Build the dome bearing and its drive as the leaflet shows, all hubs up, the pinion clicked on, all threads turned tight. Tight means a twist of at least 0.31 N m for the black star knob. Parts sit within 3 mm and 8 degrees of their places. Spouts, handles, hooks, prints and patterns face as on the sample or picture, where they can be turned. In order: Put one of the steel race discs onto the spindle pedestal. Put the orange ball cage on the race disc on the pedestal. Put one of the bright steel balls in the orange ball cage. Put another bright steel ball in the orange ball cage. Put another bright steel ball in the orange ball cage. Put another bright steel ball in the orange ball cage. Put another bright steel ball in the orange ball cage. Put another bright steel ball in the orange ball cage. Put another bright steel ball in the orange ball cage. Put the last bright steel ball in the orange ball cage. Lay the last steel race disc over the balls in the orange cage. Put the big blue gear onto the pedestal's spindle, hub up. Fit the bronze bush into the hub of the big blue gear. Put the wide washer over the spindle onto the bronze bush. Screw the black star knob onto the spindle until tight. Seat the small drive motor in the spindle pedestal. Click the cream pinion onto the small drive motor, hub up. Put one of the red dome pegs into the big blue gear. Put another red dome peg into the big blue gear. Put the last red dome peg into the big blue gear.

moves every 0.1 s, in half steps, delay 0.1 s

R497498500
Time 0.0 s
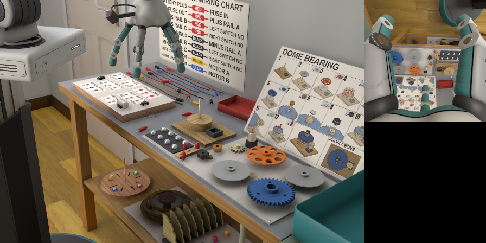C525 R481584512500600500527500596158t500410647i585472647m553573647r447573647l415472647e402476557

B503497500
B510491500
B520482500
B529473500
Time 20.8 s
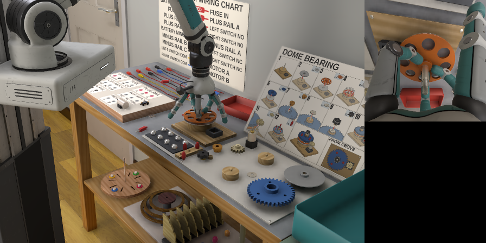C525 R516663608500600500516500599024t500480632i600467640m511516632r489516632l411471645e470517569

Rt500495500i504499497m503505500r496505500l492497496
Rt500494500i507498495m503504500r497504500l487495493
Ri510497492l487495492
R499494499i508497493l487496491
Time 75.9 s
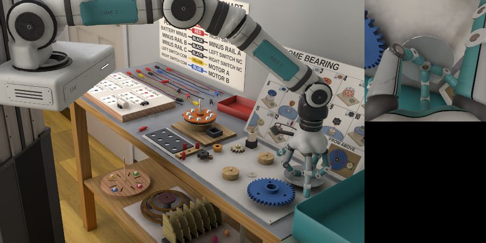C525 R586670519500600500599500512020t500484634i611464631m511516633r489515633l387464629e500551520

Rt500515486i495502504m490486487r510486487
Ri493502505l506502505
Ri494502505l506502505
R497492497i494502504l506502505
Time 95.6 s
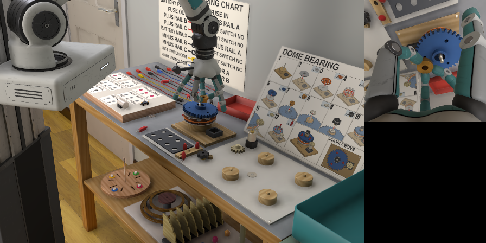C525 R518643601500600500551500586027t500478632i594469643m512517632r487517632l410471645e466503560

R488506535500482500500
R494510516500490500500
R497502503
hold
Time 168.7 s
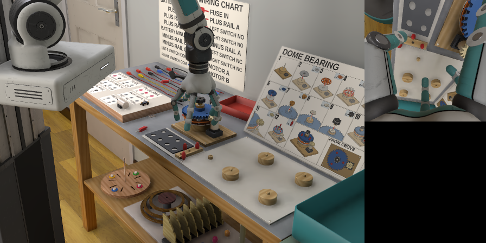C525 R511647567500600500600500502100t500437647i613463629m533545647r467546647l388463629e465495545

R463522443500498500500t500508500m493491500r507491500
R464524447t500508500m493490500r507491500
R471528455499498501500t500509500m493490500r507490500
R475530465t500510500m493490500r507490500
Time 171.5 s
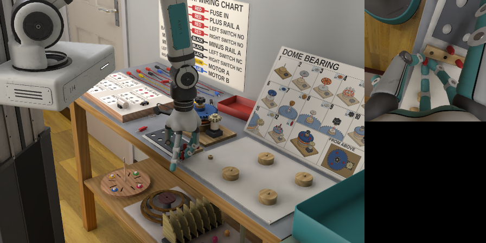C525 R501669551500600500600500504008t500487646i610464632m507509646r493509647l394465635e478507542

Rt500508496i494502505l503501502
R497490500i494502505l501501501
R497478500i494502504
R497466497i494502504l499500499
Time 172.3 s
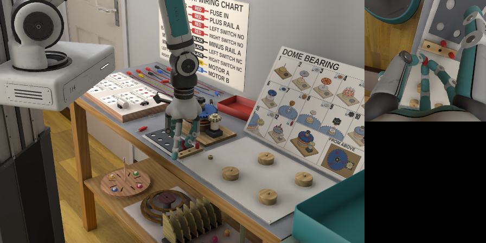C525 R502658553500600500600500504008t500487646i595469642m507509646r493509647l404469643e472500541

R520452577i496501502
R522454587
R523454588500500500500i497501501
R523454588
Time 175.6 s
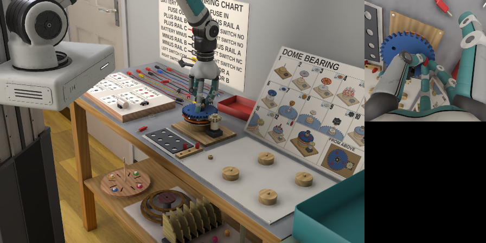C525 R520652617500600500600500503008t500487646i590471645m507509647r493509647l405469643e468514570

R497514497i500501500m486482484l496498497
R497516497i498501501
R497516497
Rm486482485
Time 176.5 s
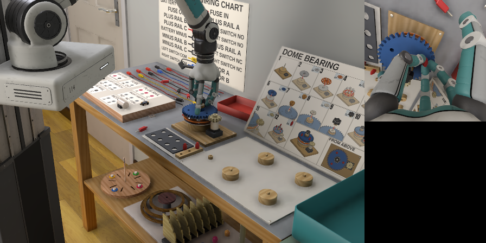C525 R520654617500600500600500503006t500488645i590471645m506509646r494509646l403468642e469516570

R497494497m500500499r499500500
R497494497m500500499r500500499
R497492497t500500499m500500499r500500499l501500500
R497488497t500499499i502499499m500501499r499501499l500499500
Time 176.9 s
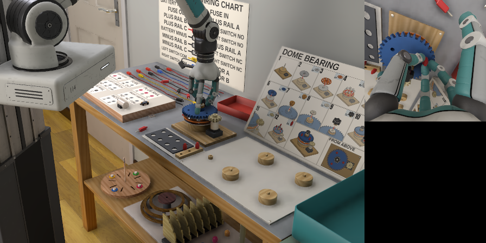C525 R520653617500600500600500503011t500486646i590471645m508511646r493510647l403468642e468515570

R497472497t500496499i503499499m502503499r497503499l498499499
R497456497t500497500
R497442497t500498501i510497494m502503501r497504501l493498495
R494436489500498500500t500499501i513496492
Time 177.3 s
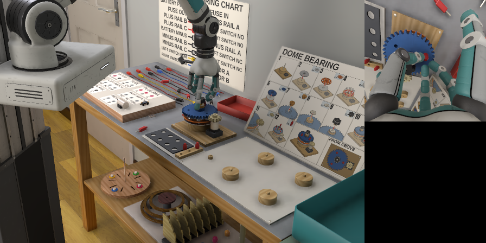C525 R520648616500600500600500503016t500483645i592470644m509513645r491512646l402467641e466511568

R483452456t500499501i515495489m501501501l489497491
R473478422500498500500i511496491
R469504405500496500500i508497493l493498494
R468520404500496500500l493498494
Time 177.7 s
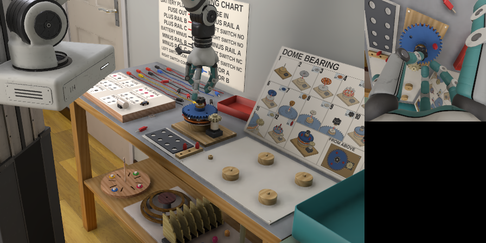C525 R517638607500600500600500505020t500482646i607465634m510514646r489515647l393465635e462501562

R466528406499496501500l496499496
R466530406l497499497
R468530404500496500500i501500499
R468530407l496499496
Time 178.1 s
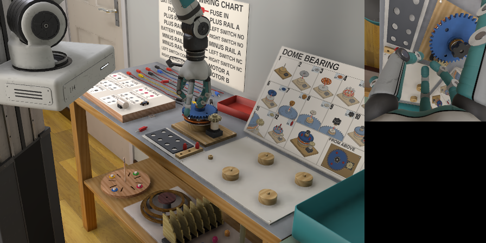C525 R510644587500600500600500508020t500482646i612464630m511514646r489515647l390464632e462497554

R470538414499496499500
R475546424l497499497
R482546449500498500500
R490540475500498500500
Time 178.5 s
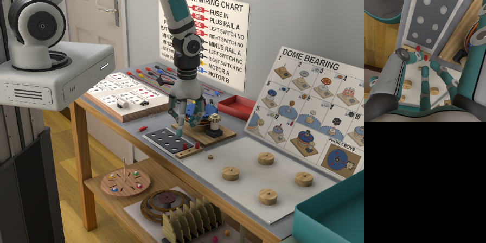C525 R503653568500600500599500511020t500482646i613464629m511514646r489515647l389464631e466497548

R495522490
hold
hold
R497522497
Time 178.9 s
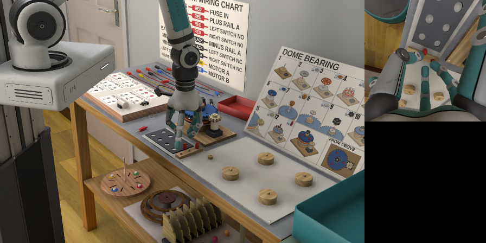C525 R502658565500600500599500511020t500482646i613464629m511514646r489515647l388464630e470500548

R497546497
R497546497
R500534500t500501500m499499500r501498500l499499499
R497520500t500504500m497496500r503496500
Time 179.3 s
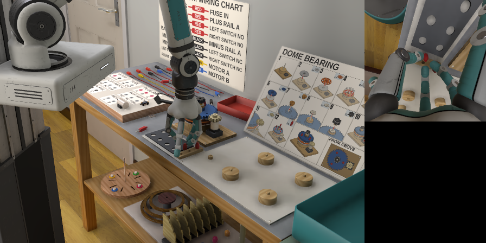C525 R502666564500600500599500511020t500482646i613464629m511514646r489515647l388464630e474506550

R496508499t500504500r504496500
Rt500505500m497496500r504495500l499500499
Rt500505500m497496500r504495499
Rt500501500m497496500
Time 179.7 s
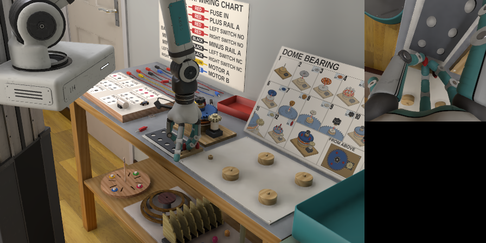C525 R502669564500600500599500511012t500486647i613464629m508511647r492511647l388463630e476509551

R499498499t500502498i499500501m498498498r502497498
Rt500506496i496501504m497496496r504495496l501500501
Rt500510494i494502505m495494495r505493495l504501504
Rt500509495i494502505l507502506
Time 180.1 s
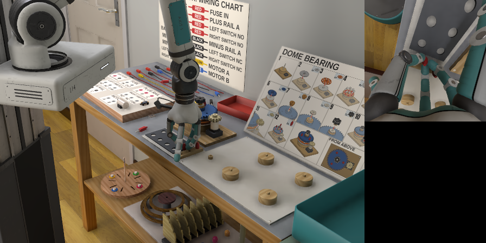C525 R502669564500600500599500511009t500486647i612464630m507510647r493510647l389464631e476508551

Ri494502505l507503506
R499496499i494502505l506502505
R499488499i494502505l505502503
R497478497i494502504l503501502
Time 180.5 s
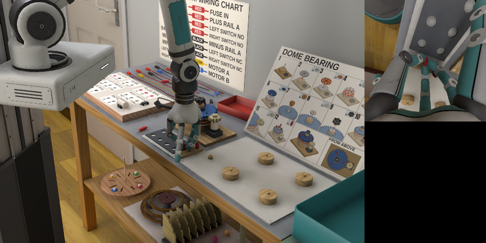C525 R502669564500600500599500511008t500487646i604466636m507509646r493510647l397466637e476508551

R496468499m495495496l502501502
R499460501i497501502l505502503
R506452514i496501503l503501502
R516448530500498500500i496501503l500500499
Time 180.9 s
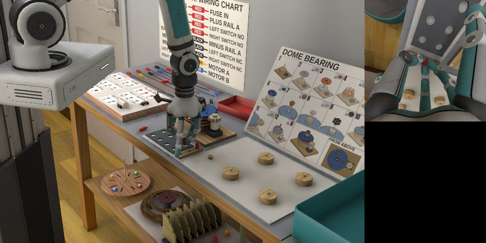C525 R502662565500600500599500511008t500487646i598468641m507509646r493509647l401468640e472503549

R529452555499496501500i499500500
R538458577499496501500i503499498
R546462587500496500500
R546464587501496499500
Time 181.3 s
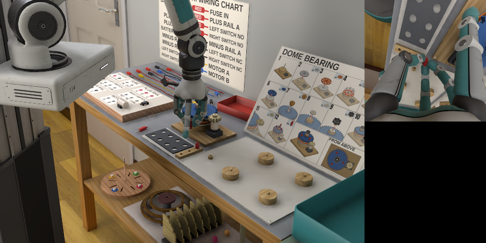C525 R508652576500600500599500514008t500487646i595469643m507509646r493509647l405469643e467500552

R543468584501496499500
R540476579500496500500
R530496559
R517514534
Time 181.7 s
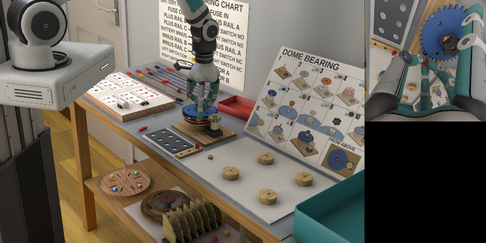C525 R519646595500600499599500517008t500487646i599468641m507509646r493509647l405469643e467503558

R506512514
R500502503
R499498499501498499500
hold
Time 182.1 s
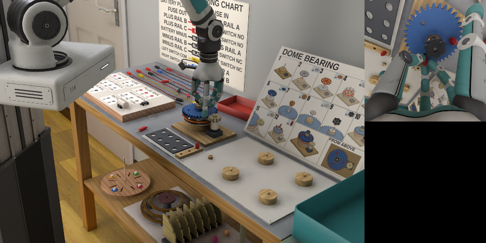C525 R522648600500600499599500517008t500487646i599468641m507509646r493509647l405469643e469507561

hold
hold
R496500496
R496504496
R497506497
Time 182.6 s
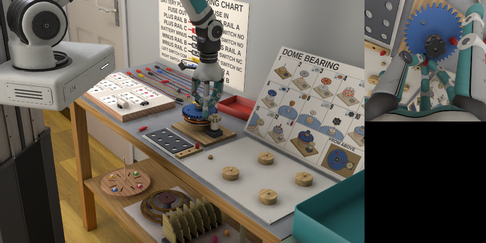C525 R521648600500600500598500518008t500487646i599468641m507509646r493509647l405469643e469507561

R499508499
R499508499
R497508497
R497508497
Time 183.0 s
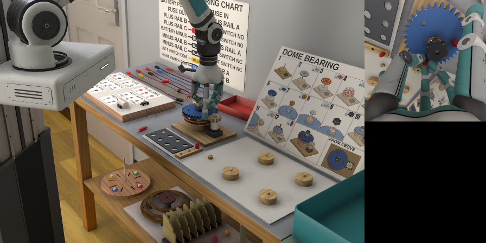C525 R521651600500600500598500518008t500487646i599468641m507509646r493509647l405469643e469508562

R499508499
R499504499
hold
hold
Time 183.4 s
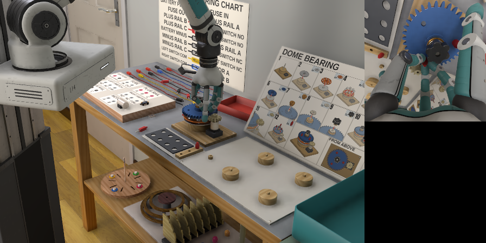C525 R522652600500600500598500518008t500487646i599468641m507509646r493509647l405469643e470509562

R497502497t500510494i501500499m494493495r506491494l494498496
R497504497t500518489i503499498m490487490r510486489l493498495
R497508497t500524483i502499498m487482485r514481484l494498496
R496514499i502499498l496499497
R496516499l497499498
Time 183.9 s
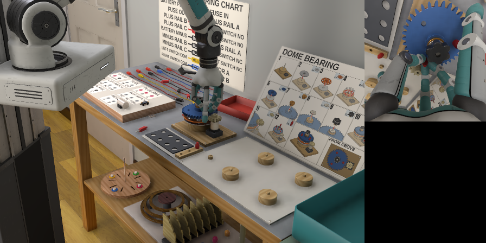C525 R522653600500600500598500518007t500488645i600468640m507509646r494509646l403469642e470510562

R497516497i496501502l498499499
Ri494502504
hold
Ri495502502
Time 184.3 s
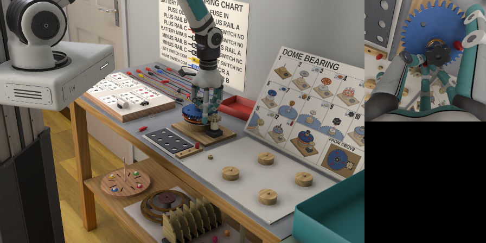C525 R522654600501600500598499518006t500489645i597468641m507509645r494509646l401468640e471511563

Ri498501501l501500500
R497510497t500518489m490487490r510485489
R497502497t500506497i502499499m496495497r504495497l499500500
R497494497t500499500m501500500r500501500l499500500
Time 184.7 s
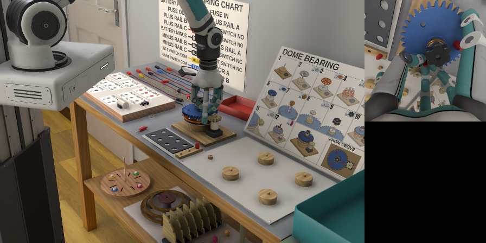C525 R522654600501600500598499518007t500488645i593470643m507509646r494509646l402468640e471511563

R497492497
Rt500500499m500500499r500500499
R497492497t500500499m500500499r500500499
R497488497t500498499m501502499r498502499
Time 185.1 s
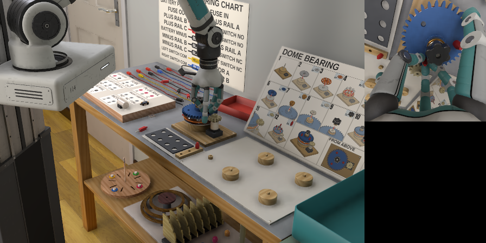C525 R522653600500600500598500518011t500486646i594469643m508510646r493511647l400468640e470510562

R497474497t500497499m501503499
R496458496t500498500i503499499r498503500l498499499
R495450488500492500500t500499501i510497493m502503501r498503501l495498496
R491454471500482500500t500499502i511497492
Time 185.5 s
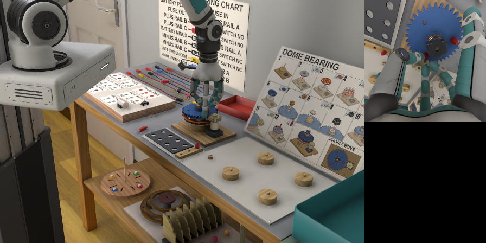C525 R521647599500600500598500518016t500483645i597468642m509513645r491513646l400467640e468506561

R483484441500470500500t500499501i510497492l490497492
R476514419500462500500i510497492l490497492
R474530409500458500500t500499500i507498494l493498494
R474536409500456500500r499500500l496499496
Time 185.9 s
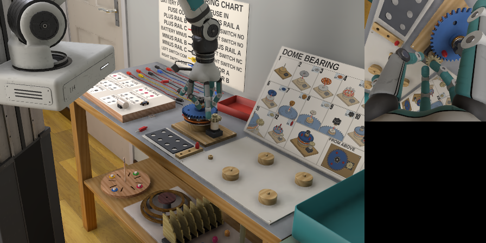C525 R517645585500600500591500542019t500482646i607465634m511514646r490515646l392465633e466500554

R475540414500458500500i504498496l496499496
R477542423500462500500
R483540447500468500500i503499497
R490534472497478500500
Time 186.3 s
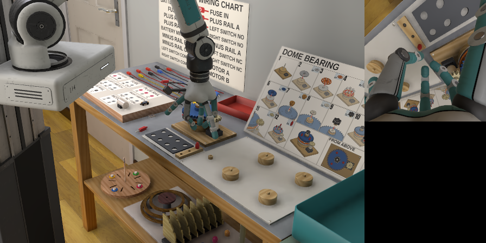C525 R513655568500600501574499567020t500482646i611463630m511514646r489515646l388464630e470500548

R495520490497488500500
R497506497
hold
hold
R498520496
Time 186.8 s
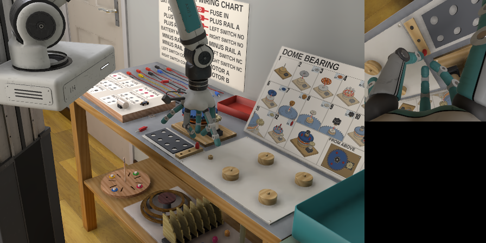C525 R512659566500600500568500573020t500482646i612463629m511514646r489515646l387464629e473503548

R498544496
R500546497
R499534499t500501500r501499500
R499520499501500499500t500505500m498497500r503496500
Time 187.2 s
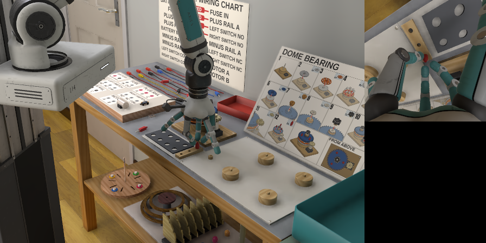C525 R512666565499600499569501573020t500482646i612463629m511514646r489515646l387464629e477509549

R496508499
Rt500505500m497497500r503496500
Rt500505500m497497500r503496500
Rt500503500m497497500r502498500
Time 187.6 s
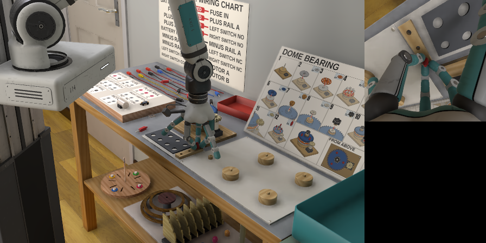C525 R512669565500600500569500573012t500487647i612463629m509512646r491511647l387464629e479511550

Rt500501499m500499500
Rt500504497i499500501m499498498r503496497l501500501
Rt500508495i496501504m497495496r505494495l504501504
Rt500510495i494502505m495494496r506493495l506502505
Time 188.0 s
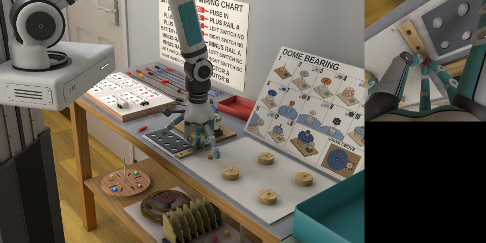C525 R512669565500600500569500573010t500487647i612463629m508511647r492510647l387464629e478511550

Ri494502505l506502505
R499496499i494502505l506502505
R499488499i494502505r505493495l506502505
R499478499t500508495i494502504l506502504
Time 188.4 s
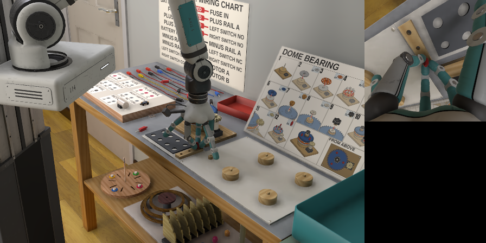C525 R512669565500600500569500573009t500489646i606465635m508511646r493510647l394466635e478511550

R499468499i494502504l506502504
R497460500500498500500i494502504l506502504
R496450513500484500500i493502504l507502504
R492444530500468500500
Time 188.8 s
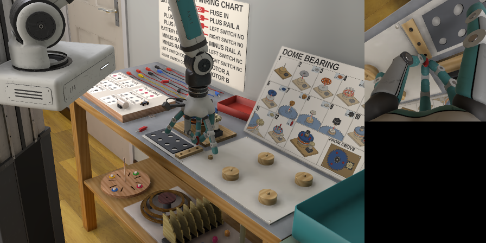C525 R512663565500600500568500573009t500489646i599468640m508511646r493510647l401468640e475506548

R489442554500454500500i495502503r505493496l504501502
R486442576500446500500i496502502l504501502
R484444587500442500500
R484446590500440500500
